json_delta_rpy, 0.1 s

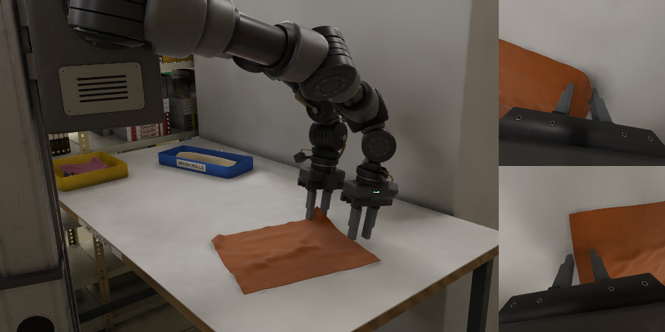R 563 -50 38, -19 1 -98, -97 -15 18, 30. L 536 115 25, -18 -5 -98, 97 13 -19, 30. Base. Camera 22 -938 514, 29 91 -29, 95 -32 -4

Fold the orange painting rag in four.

{"right": {"position": {"x": 5.3, "y": 0.4, "z": 3.2}, "rotation": {"roll": 0.3, "pitch": -1.5, "yaw": 0.1}}, "left": {"position": {"x": 5.2, "y": 1.1, "z": 3.3}, "rotation": {"roll": 0.3, "pitch": -1.4, "yaw": 0.0}}}
